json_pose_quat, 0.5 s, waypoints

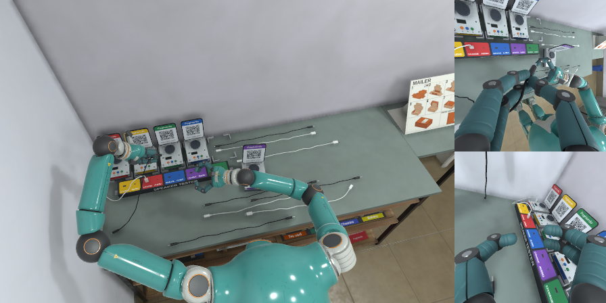R 544 167 203, 42 85 -32, 86 -26 43, 38, tips 0 -28 129, 12 27 131, -12 27 130. L 537 309 405, 29 -52 -80, -17 -85 49, 0, tips 0 5 145, 12 -8 147, -12 -1 146. Base. Camera -212 183 1388, 58 -12 -80, -22 -97 -1
{"right": {"position": [0.544, 0.167, 0.203], "rotation": [0.185, -0.570, -0.578, -0.554], "gripper": 0.038, "thumb": [0.000, -0.028, 0.129], "index": [0.012, 0.027, 0.131], "middle": [-0.012, 0.027, 0.130]}, "left": {"position": [0.537, 0.309, 0.405], "rotation": [0.268, 0.949, -0.042, 0.162], "gripper": 0.000, "thumb": [0.000, 0.005, 0.145], "index": [0.012, -0.008, 0.147], "middle": [-0.012, -0.001, 0.146]}, "base": [0.000, 0.000, 0.000]}

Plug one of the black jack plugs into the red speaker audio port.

{"right": {"position": [0.510, 0.184, 0.226], "rotation": [0.286, -0.584, -0.496, -0.575]}, "left": {"position": [0.512, 0.369, 0.555], "rotation": [0.327, 0.886, -0.078, 0.319], "thumb": [0.000, -0.005, 0.140], "index": [0.012, 0.000, 0.143], "middle": [-0.012, 0.007, 0.142]}}
